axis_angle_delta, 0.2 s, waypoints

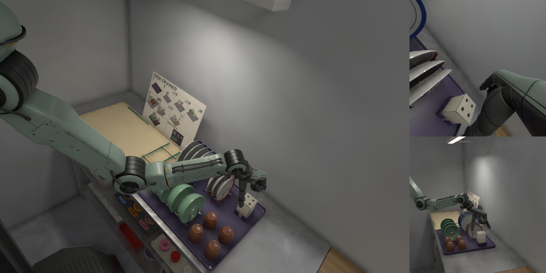R 718 -366 945, 4 -34 -94, 100 9 1, 82, tips 20 -13 147, 20 123 149, 8 52 90, -14 48 80. Base. Camera 60 -622 1729, 59 51 -63, 74 -65 16

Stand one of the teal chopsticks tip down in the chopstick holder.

position: 0.3 1.2 1.3; rotation: 0.02 -0.06 -1.00 0.2; gripper: 7.7; thumb: 0.0 0.5 0.2; index: 0.0 -0.1 0.1; middle: 0.0 0.0 0.0; ring: 0.0 0.0 0.0
base: 0.0 0.0 0.0
